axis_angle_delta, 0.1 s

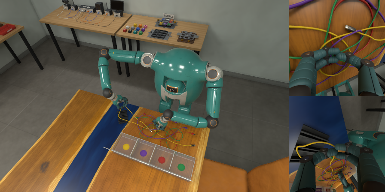R 257 -363 835, -34 34 -88, -85 28 44, 0, tips 0 -7 129, 12 3 130, -12 3 130. L 319 -60 766, -5 -34 -94, -16 -93 34, 0, tips 0 6 128, 12 -2 129, -12 -2 129. Base. Camera 1056 182 2017, -60 -28 -75, -37 93 -4

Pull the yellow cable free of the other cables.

right position: -0.2 -0.5 0.0; rotation: -0.51 0.48 -0.72 0.1; thumb: 0.0 0.5 -0.3; index: 0.0 -0.4 -0.3; middle: 0.0 -0.4 -0.3
left position: 0.0 -0.1 -0.2; rotation: -0.73 0.65 -0.20 0.2; thumb: 0.0 -0.2 -0.1; index: 0.0 0.1 0.0; middle: 0.0 0.2 -0.1
base: 0.0 0.0 0.0
